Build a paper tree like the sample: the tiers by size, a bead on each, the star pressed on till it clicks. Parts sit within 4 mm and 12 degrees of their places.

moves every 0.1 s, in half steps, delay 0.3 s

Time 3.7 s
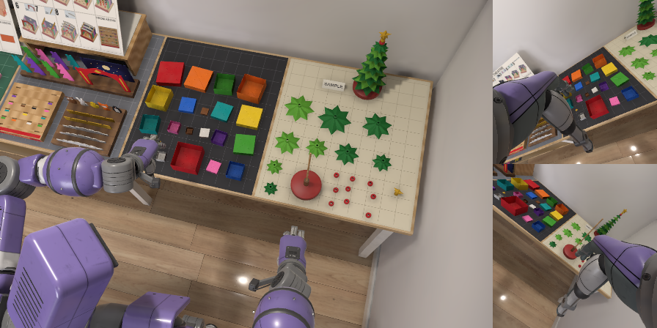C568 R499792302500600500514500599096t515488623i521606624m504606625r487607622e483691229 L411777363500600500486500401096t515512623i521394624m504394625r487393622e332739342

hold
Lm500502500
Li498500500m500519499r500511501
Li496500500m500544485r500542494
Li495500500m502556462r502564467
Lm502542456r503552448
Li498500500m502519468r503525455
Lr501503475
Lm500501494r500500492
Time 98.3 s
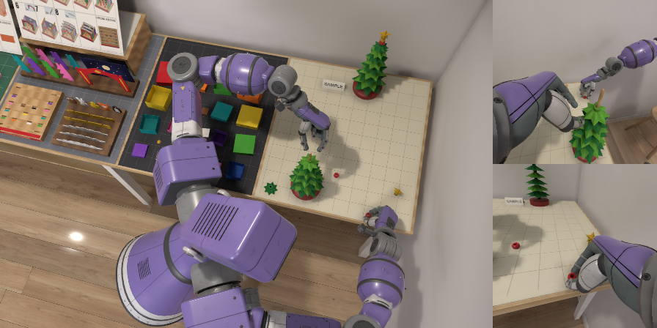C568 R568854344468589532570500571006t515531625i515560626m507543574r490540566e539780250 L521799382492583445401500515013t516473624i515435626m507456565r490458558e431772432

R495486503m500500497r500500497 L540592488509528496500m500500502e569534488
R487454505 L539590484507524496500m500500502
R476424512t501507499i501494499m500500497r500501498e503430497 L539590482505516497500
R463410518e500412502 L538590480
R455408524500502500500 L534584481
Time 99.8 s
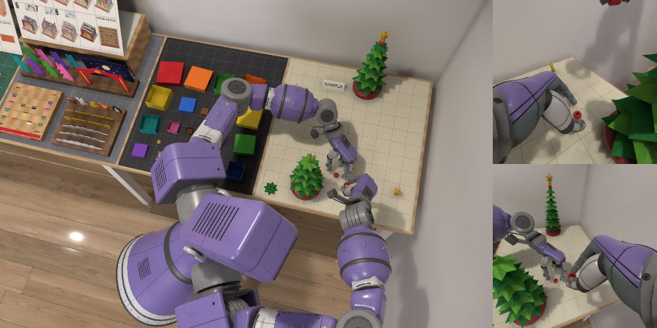C568 R544806356471589535576499565004t515532625i516560626m507543568r490541561e534740251 L544850381478589460413500549022t515479624i515427626m506457574r490459566e463795424

R437426535500506500500e495488530
R436444541500506500500e503502543
R438472547500504500500e500500556
R456492536500502500500
R478498518
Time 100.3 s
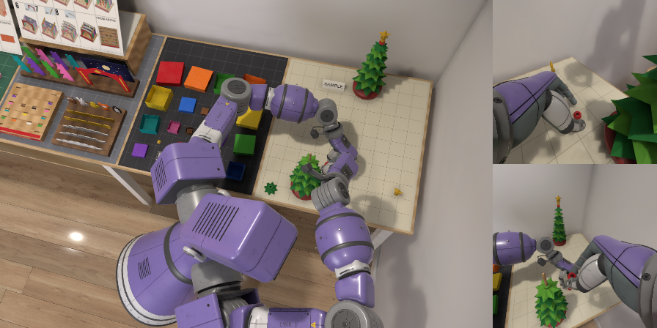C568 R528783364473589536580500560004t515532625i516560626m507543568r490541561e530730257 L544850381478589461413500549022t515479624i515427626m506457574r490459566e463795424

hold
hold
hold
R501512498
R501526498
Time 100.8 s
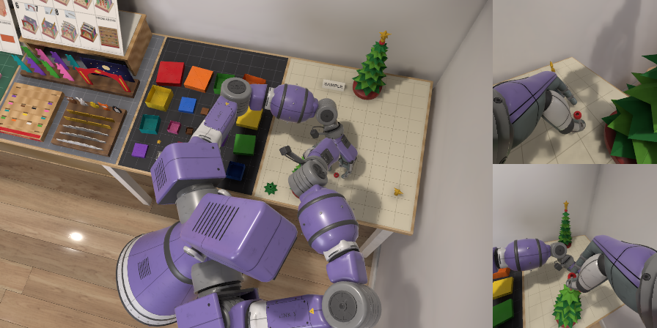C568 R518780371474589537582500558004t515532625i516559626m507543568r490541561e529729266 L544850381478589460413500549022t515479624i515427626m506457574r490459566e463795424

R501538498
R500546500
R500550500
R500548500e508518508
R500528500
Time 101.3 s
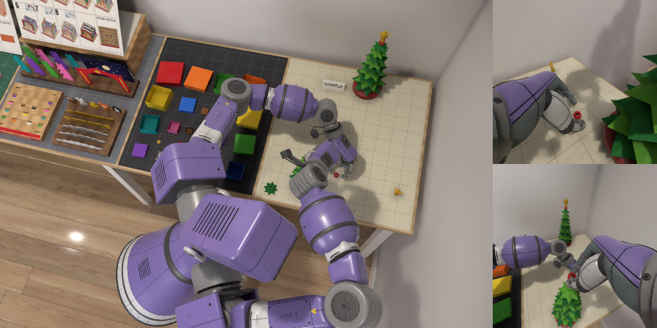C568 R519784371474589537581500558004t515532625i516559626m507543568r490541561e531732266 L544850381478589460413500549022t515479624i515427626m506457574r490459566e463795424

hold
R500500498
hold
Rt501505499i501495499
Rt500502500i500498500
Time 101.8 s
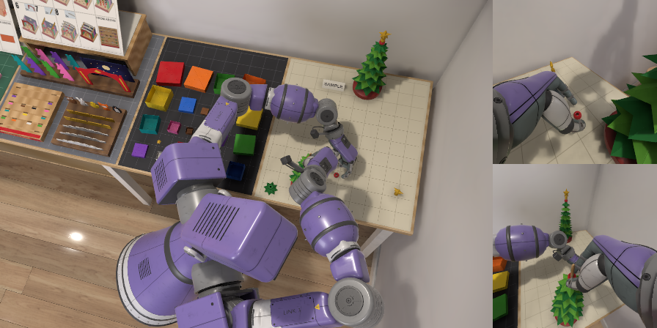C568 R519793371474589537581500558004t515532625i516559626m507543568r490541561e533736267 L544850381478589460413500549022t515479624i515427626m506457574r490459566e463795424

Rt500499500i500501500
R500500500500498500500t500499500
R501500498t500498500i500502500
R510498473502504501500t500497500i500502500
R513500447502510501500t500495499i499506499m500500501r500500501
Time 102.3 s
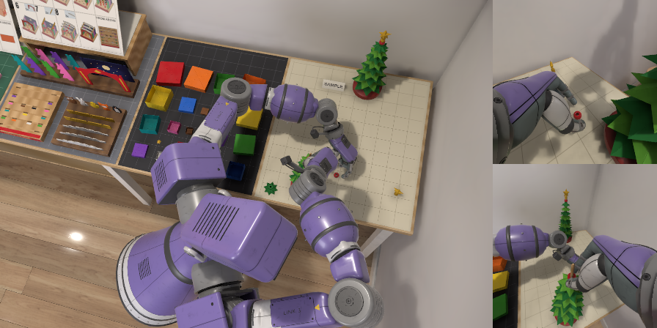C568 R519793371474589537582500558005t516531625i516560627m507543568r490541561e533736267 L544850381478589460413500549022t515479624i515427626m506457574r490459566e463795424

R499520430505516503500t500491499i499510499m500500502r500499503
R476546432507522504500i500510499r500499504
R457566451510528506500i500506500m500500502e517540496
R446574473510530506500m499500502r500500502e520548538
R440576491509528504500m499500504e521560573
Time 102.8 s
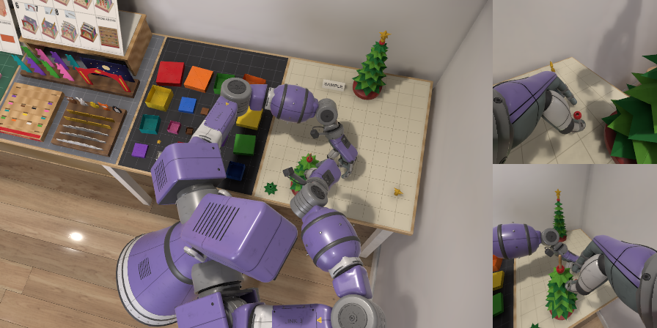C568 R520794363475588540584500554011t515527625i515564626m507543569r490541561e534738258 L544850381478589460413500549022t515479624i515427626m506457574r490459566e463795424

R439578503509524504500r500500501e519586590
R442576515507516502500e512620588
R443576521502508501500t500501500e502642574
R445578527e487652561
R450578531e473646546
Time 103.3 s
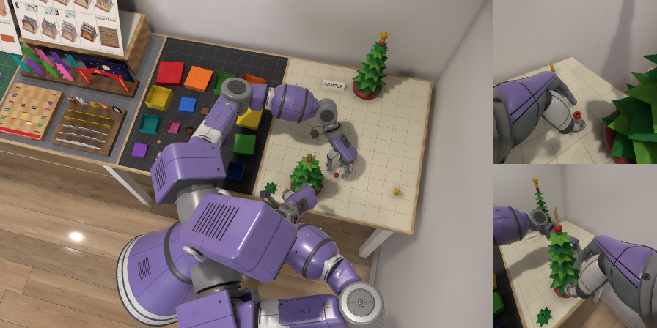C568 R506814354483583554595500530022t515521624i515573626m506543573r490540565e539754269 L544850381478589460413500549022t515479624i515427626m506457574r490459566e463795424

R456578536e461638533
R460578539e452628521
R470572537e454602512
R481560532e466560511
R492536518e484524508
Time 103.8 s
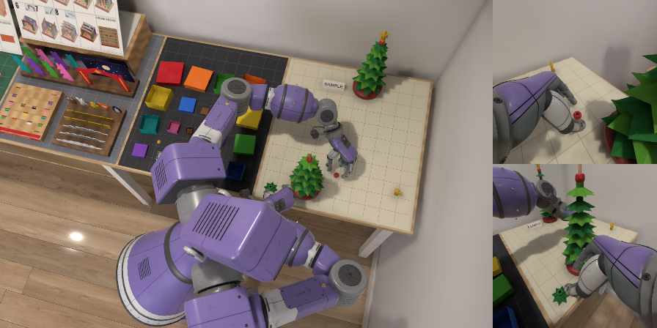C568 R492835362485582555596500527021t515522624i515573626m506543574r490540566e534792284 L544850381478589461413500549022t515479624i515427626m506457574r490459566e463795424

R498514507
hold
hold
R504508501t500505500i500493499
R508518500e494518485
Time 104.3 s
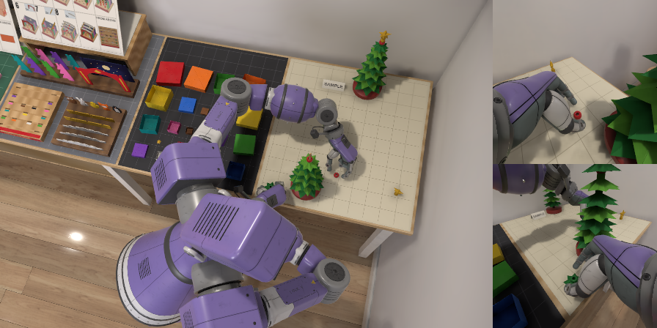C568 R487848369485582555596500527021t515522624i515573626m506543574r490540566e527807287 L544850381478589460413500549022t515479624i515427626m506457574r490459566e463795424

R506522500e491526482
R502518500t500504500i500496500e490524486
R502510500t500504500i500496500
hold
Rt499504500i500496500
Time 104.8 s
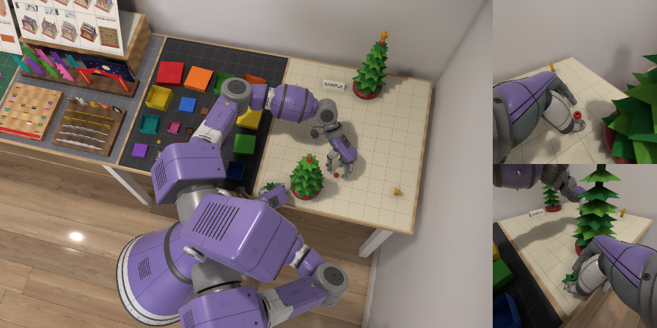C568 R488851369485582555596500527013t516526624i516566625m506543574r490540566e526810284 L544850381478589460413500549022t515479624i515427626m506457574r490459566e463795424

Rt499504500i500496500
Rt499504500i500496500
Rt500504500i500495500
Rt500505500i500497500
R500494500t501503499i501497499
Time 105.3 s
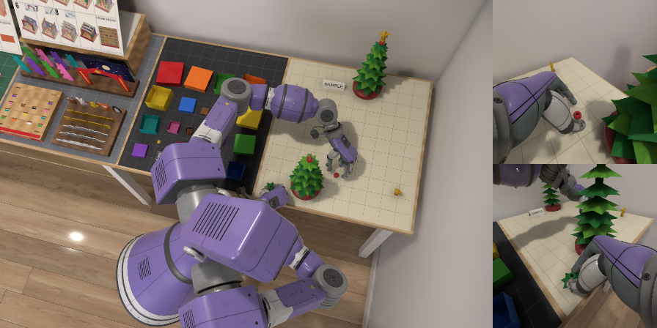C568 R489852369485582555596500527005t515532624i516561625m506543574r490540566e525812283 L544850381478589460413500549022t515479624i515427626m506457574r490459566e463795424

R500466500t501508497i501493497m500500497r500500498
R502432500t501511496i502489496r500500497e511474512
R504406499500498500500e519458516
R506392500500496500500m500500497r500500497e521450517
R510390499500490500500m500500497r500500497e528434511
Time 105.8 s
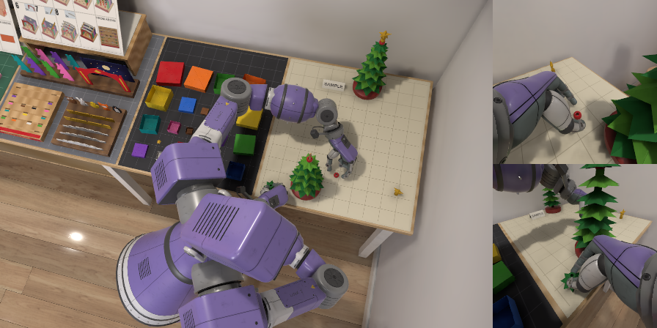C568 R489847369485582555596500527002t515534624i516559625m506543573r490540565e525811284 L544850381478589460413500549022t515479624i515427626m506457574r490459566e463795424

R512390499500484500500m500500497e531424500
R516388500500482500500m500500497r500500497e532426488
R519392501500480500500e526434481
R525392502500478500500t502510497m500500497r500501497e523438476
R529392501500478500500e520440472
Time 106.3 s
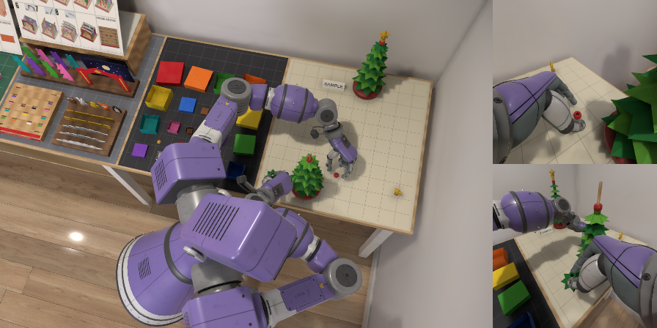C568 R491821369481582554594500533001t514534624i516559625m506544569r490540561e532795286 L544850381478589460413500549022t515479624i515427626m506457574r490459566e463795424

R535396501500480500500m500500497e515444471
R544396503502480500500r500501499e511446470
R562410507500484500500
R579430509500490502500m500501498r500501499
R585466509
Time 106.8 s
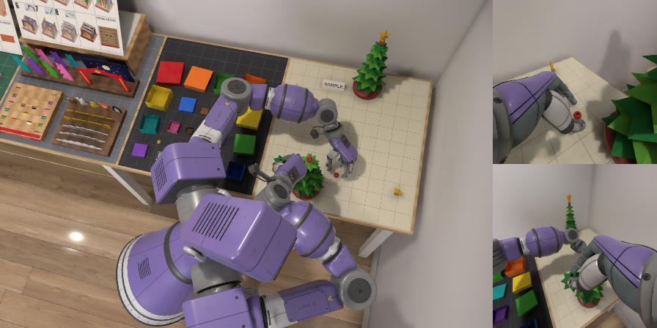C568 R497791369471582549586500551001t515534624i516559625m506544565r490541557e538778280 L544850381478589460413500549022t515479624i515427626m506457574r490459566e463795424

R577500509502498500500
R549510506
R515504500
R502500500
hold
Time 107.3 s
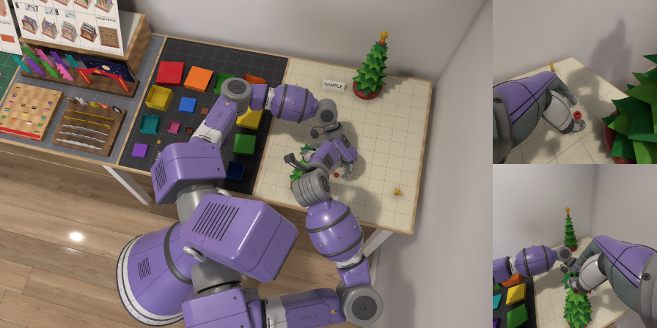C568 R518778371466582547581500558002t515535624i516559625m506545563r490542556e540774272 L544850381478589460413500549022t515479624i515427626m506457574r490459566e463795424

R500504500
R500516498
R497528497
R498534499
R500538500
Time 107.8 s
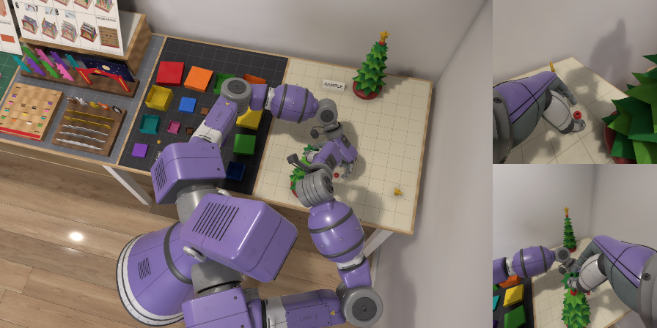C568 R519778371467582547581500558002t515535624i516559625m506545563r490542556e540775272 L544850381478589460413500549022t515479624i515427626m506457574r490459566e463795424

R500542500e498520492
R500542500
R500526500
hold
hold
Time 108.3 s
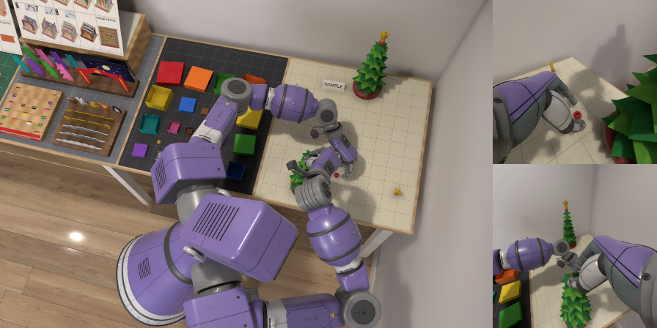C568 R518787371467582547581500558002t515535624i516559625m506545562r490542556e540781269 L544850381478589460413500549022t515479624i515427626m506457574r490459566e463795424

R500500500
Rt502508498i501492498r500501500 L500502500t500497500i500505499
Rt501503499i500497499r500501500 L502510500t500495500i500507499
Rt500499500i500501500r500499500 L503518497t500495500
Rt500499500r500499500 L503520497t500496500i500504500
R505500497t500498500i500502500 L502518500t500496500i500503500
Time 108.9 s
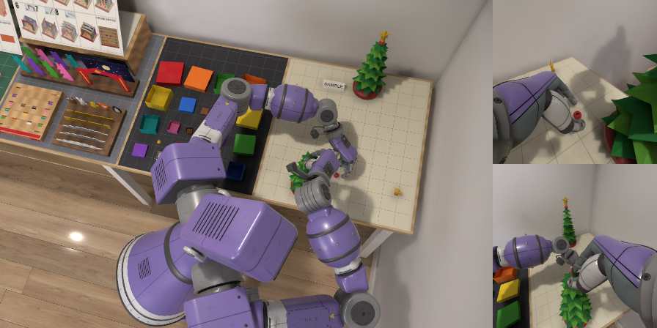C568 R518791370467582547581500558002t515534624i516559625m506545562r490543556e539783269 L544850381478589460413500549019t515477624i516429625m506457574r490459566e463795424

R524498481495498497500t500498500i500502500 Lt500496500i500503500
R549498467490498494500t500494500i500506500m500500502r500500502 Lt500496500i500504500
R572512467485496489500t500490500i499511500r500499505 Lt500495500i500504500
R587530478479492483500t500491500m500499507r500499505 Lt499495500i500504500
R589542494475490482500m500500506r500499506 L502502500t499495500i500504500
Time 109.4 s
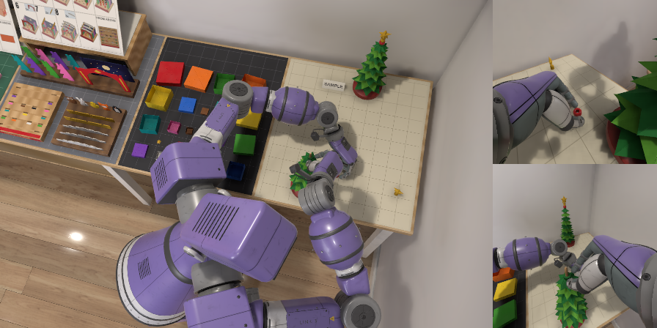C568 R522790368468583545581500559006t515532624i516562625m506545562r490542556e540782267 L544854381478589460413500549010t516471625i516436625m506457574r490459566e464797423

R590550504474490480500m500500506r500499505 Lt499499500i500501500
R585556511481494484500m500500505r500499504e500496516 Lt499495498i500504499m500500498r500500499
R586560515489496488500m500499504e498506517 L500498500m500500497r500500497
R584562516494498493500r500500501e496518517 L496468501t499493498i501505499m500500497
R581562517m500500502e495524520 L494434501m500500497r500500497
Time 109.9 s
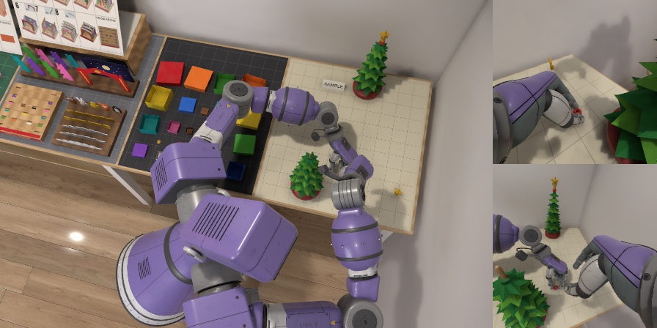C568 R545801364479595525576500565021t515522624i515572625m506544570r490540564e540780263 L545854381478589461413500549006t516468625i516439626m506457574r490459566e464797423

R580564515e494526524 L488410503m500500497r500499498
R580568513e492526527 L485400504m500500497r500499498
R577570509 L480398503
R577572503 L478396504
R575574493 L476396504
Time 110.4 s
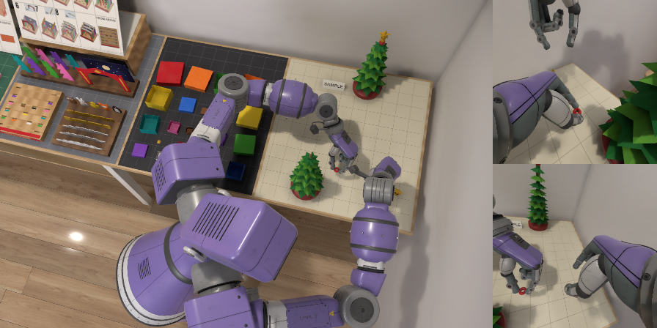C568 R566816367482596520575501566021t515522624i515572625m506543574r490540566e539784269 L543842381478589461413500549004t515467624i516439626m506456570r490459562e462791426

R568572485 L474396503500498500500
R560568474 L471396501500488500500e470454514
R546556470 L469396500499478502500t501495499
R525532477 L465396499498470500500
L462398495498466500500
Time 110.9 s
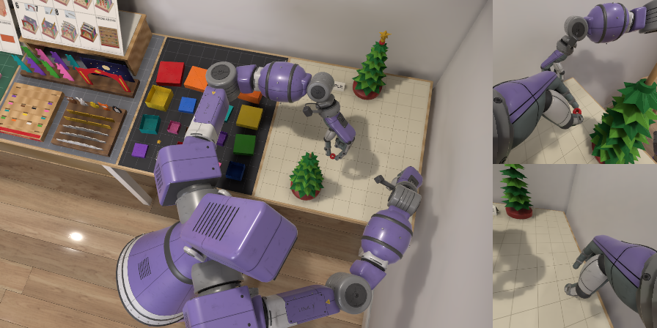C568 R587835367482596520575501566021t515522624i515572625m506544574r490540566e536790278 L537814382478589461413500549004t515467624i516439626m506456568r490458561e456781430

R500502500 L457406484500466500500
L450418474500468500500
L449452461498474500500
L453484454499480502500
L471500468
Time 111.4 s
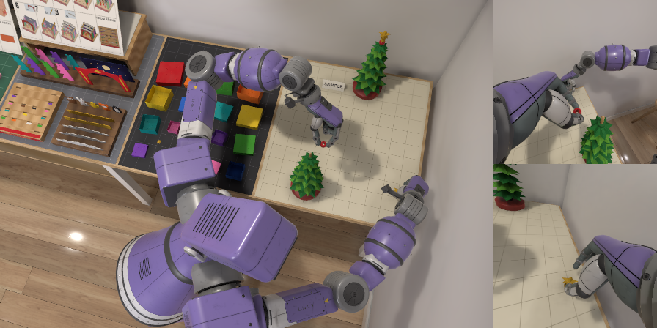C568 R593843362482596521576500566021t515522624i515572625m506544574r490540566e535793279 L527786380490589456403500523004t516467625i516439626m506456568r490458561e444771432

L491500488498498500500
hold
hold
L499500502
L497502503
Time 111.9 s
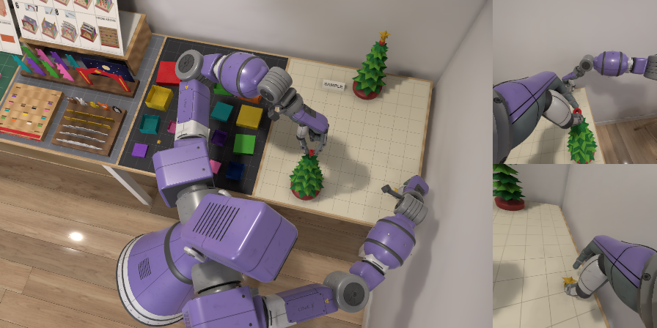C568 R593843362482596521576500565021t515522624i515572625m506544574r490540566e535794279 L518780372496589455400500508004t516467625i516439626m506456568r490458561e437768432

L497512503
L498526500
L500534500
L500536500
L500524500
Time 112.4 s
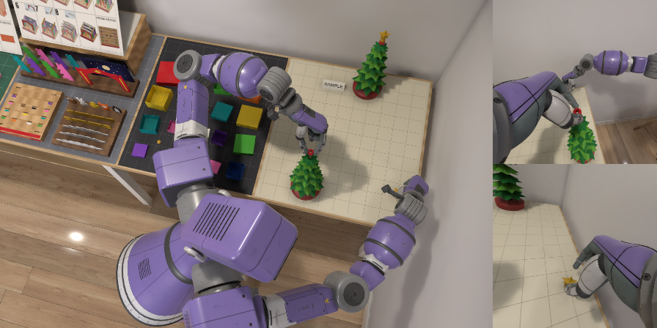C568 R593843362482596521576500565021t515522624i515572625m506544574r490540566e535794279 L518782372496589455400500508004t516467625i516439626m506456568r490458561e436768432

L500508500
hold
hold
hold
hold
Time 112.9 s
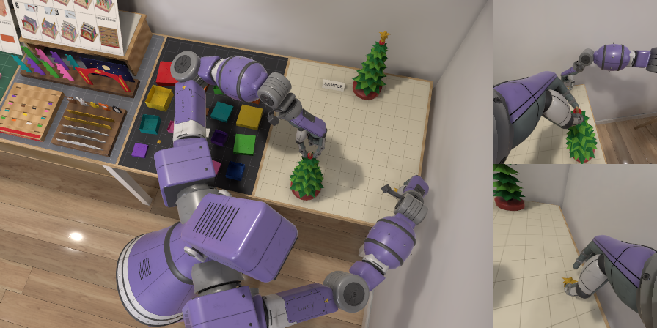C568 R593843362482596521576500565021t515522624i515572625m506544574r490540566e535794279 L518788372496589454400500508004t516467625i516439626m506456568r490458561e433769432

R498514500t500501500i500498500 L500500500500498500500t501496499
R498526500t500504500i500495500 Lt500498500i500502500
R498532500 Lt500501500i500499500
R500530502t500504500i500495500 L501498504
R500526502t500504500i500495500 L507490527t500502500i500498500
R500518500i500495500 L518482553t500502500i500497500
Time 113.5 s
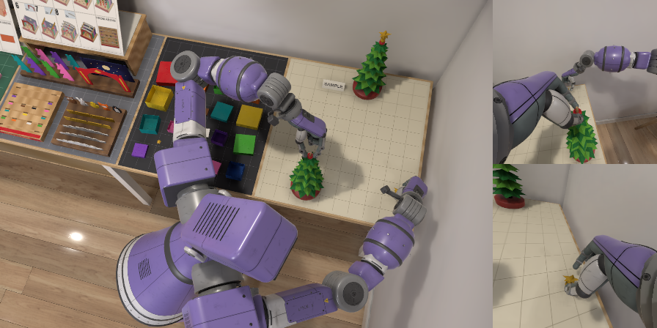C568 R592846362482596521576500566019t515523624i515571625m506544574r490540566e535795279 L518788372497589455400500508005t516467625i516439626m506456568r490458561e433769432

Rt500503500i500495500 L530478571t500504500i500495500m500500501r500500501
Rt500504500i500494500 L541478578t499509500i499491500m500500502r500501503e523496502
Ri500494500 L548480581m500501503r500501504
Rt500504500i501494500 L549484580t500506500m500501503
R500502500t500504500i501494500 L545490571m500500502r500500502
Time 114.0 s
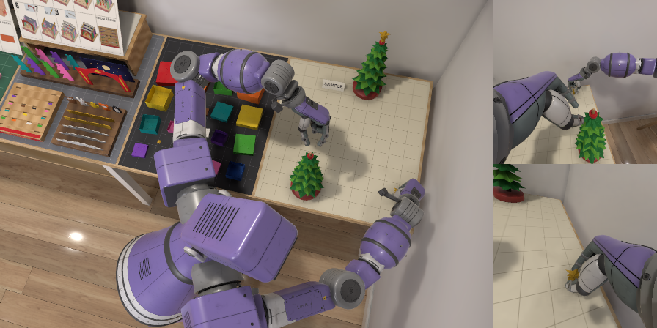C568 R592852362482596521576500565010t515528624i516563626m506544574r490540566e533797281 L521784382497589454400500508009t516470625i516435626m506456569r490458561e434769432

Rt500504500i501494500 L537492557502500500500i500499499m500500502
Rt500504500i501494499 L523496533m500500502
R498496500t500501500i500497499 L507500511m500500502
R488470501t501505498i501494497m500500498r500500499 Lm500499501
R476438502t501508497i501492497m500500497r500500497e517478461
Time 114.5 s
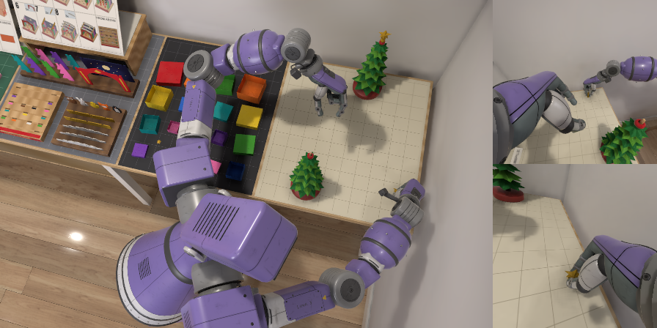C568 R593852362482596521576500565001t515533624i516555626m506544574r490540566e533797282 L533780402496589454400500508021t515478625i515428626m506457572r490459565e444769432

R460420504t501510497i502491497m500500497e521470451 Lr500501501
R446414506t501510497i502490497m500500497r500500497e518470456
R438414508t501511497i502489496m500500497r500500497e513470464 L500500500
R432412509t501512496i502488495m500500497e511468472
R432418509500496502500t501514496i501487495m500500497r500500497e510468481
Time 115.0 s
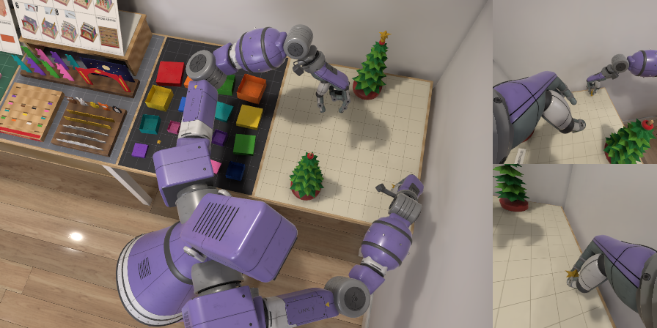C568 R588840363483596521576500565000t515535624i517552625m506544572r490540563e536793275 L534780404496589455400500508022t515478625i515427625m506456574r490459566e445769432

R432416509500490502500m500500497r500501497
R430418510500482502500
R428418510500476500500m500500497r500501498
R428420510498472500500
R428420510499470502500t502514495m500500497r500501498
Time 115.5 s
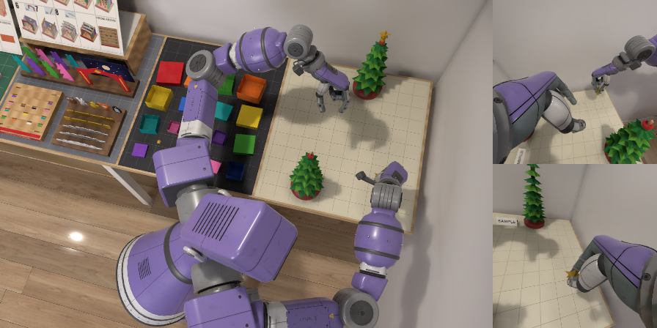C568 R570818365482596521574499568000t515535624i517551625m506544567r490541559e539785267 L534780404496589455400500508022t515478625i515427625m506456574r490460566e445769432

R428420510500470502500
R426420511500470500500e501458520
R424422511500472500500t502511496i502489495m500501499r499501500e500452523
R424426511500476502500t502507498i501493497
R421430512500484502500t502506498i501495498m500501501
